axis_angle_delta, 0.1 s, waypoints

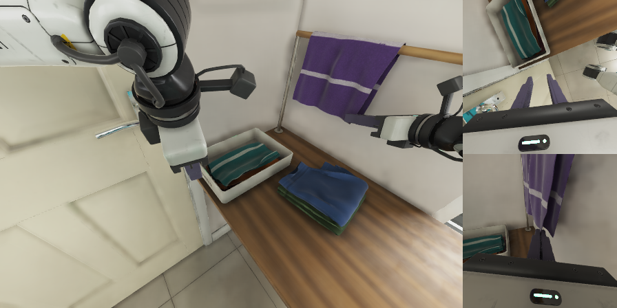R 606 -353 203, 90 22 -37, 20 -97 -9, 2. L 407 80 211, 34 6 -94, -88 -33 -34, 38. Base. Head 0 42. Camera 154 0 468, 74 0 -67, 0 -100 0

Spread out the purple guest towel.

right position: -0.1 0.1 0.2; rotation: 0.95 0.00 -0.32 1.6; gripper: 0.0
left position: 0.0 0.0 -0.1; rotation: 0.01 0.15 0.99 0.5
base: -0.1 0.0 0.0
head: -0.1 -0.1
